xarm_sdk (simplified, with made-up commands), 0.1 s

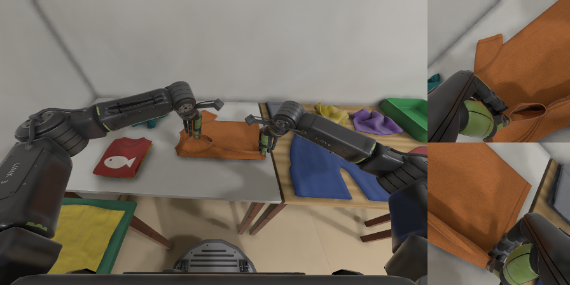R 484 -199 817, -28 2 -96, 96 -7 -28, 0, tips 16 32 124, 21 46 124, 5 45 125, -13 47 121, -27 49 109. L 527 68 866, -19 0 -98, -98 6 19, 0, tips 15 -37 125, 22 -51 126, 5 -49 125, -12 -47 122, -27 -49 110. Base. Camera 101 0 1299, 66 0 -75, 0 -100 0
right.set_servo_cartesian([483.7, -199.1, 817.4, -163.7, 0.2, 86.1])
right.set_gripper_position(0)
right.move_thumb(15.9, 32.0, 124.0)
right.move_index(21.0, 46.2, 124.2)
right.move_middle(5.1, 45.3, 124.8)
right.move_ring(-12.5, 46.9, 121.2)
right.move_little(-27.2, 48.9, 109.5)
left.set_servo_cartesian([527.0, 67.8, 866.2, 169.3, -0.4, -93.5])
left.set_gripper_position(0)
left.move_thumb(14.9, -36.8, 124.8)
left.move_index(21.6, -50.7, 125.8)
left.move_middle(5.5, -48.7, 125.1)
left.move_ring(-12.4, -47.0, 122.0)
left.move_little(-27.3, -49.0, 109.5)
base.move(0.0, 0.0, 0.0)

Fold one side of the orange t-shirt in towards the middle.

right.set_servo_cartesian([488.5, -199.4, 814.2, -161.6, 0.0, 86.1])
right.move_thumb(19.7, 67.2, 107.8)
right.move_index(18.3, 27.9, 114.5)
right.move_middle(5.0, 36.3, 119.7)
right.move_ring(-12.5, 46.7, 121.1)
right.move_little(-27.1, 48.9, 109.5)
left.set_servo_cartesian([541.4, 66.4, 856.7, 167.8, -0.1, -93.5])
left.set_gripper_position(2)
left.move_thumb(20.2, -74.5, 105.3)
left.move_index(18.2, -28.7, 114.5)
left.move_middle(4.9, -38.3, 119.3)
left.move_ring(-12.4, -47.6, 122.0)
left.move_little(-28.0, -49.5, 109.5)
base.move(0.1, 0.0, 0.0)
